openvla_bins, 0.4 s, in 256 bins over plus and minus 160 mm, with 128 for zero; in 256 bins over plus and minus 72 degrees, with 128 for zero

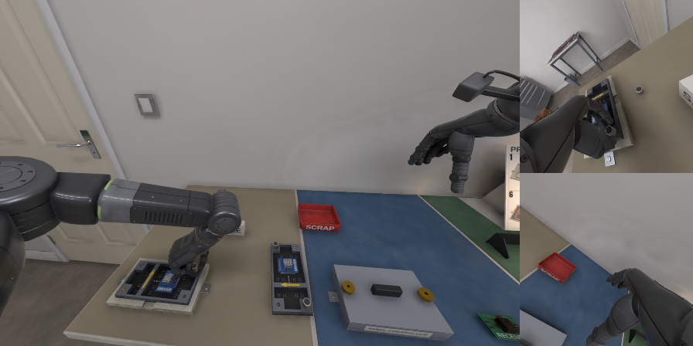R 371 -3 378, 1 88 48, 10 -48 87, 96, tips 15 -12 123, 21 106 124, 4 106 125, -13 107 122, -28 104 102. L -179 252 480, 2 87 49, 100 -6 7, 20, tips 15 -29 124, 23 -64 126, 6 -64 125, -10 -40 66, -22 -39 60. Base. Camera 497, -2 -87 -48

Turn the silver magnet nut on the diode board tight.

128 128 128 128 128 128 255 128 128 128 128 128 128 128 128 128 128 128 128 128 128 128 128 128 128 128 128 128 30 128 124 128 128 133 127 128 132 128 128 128 128 128 128 128 128 128 128
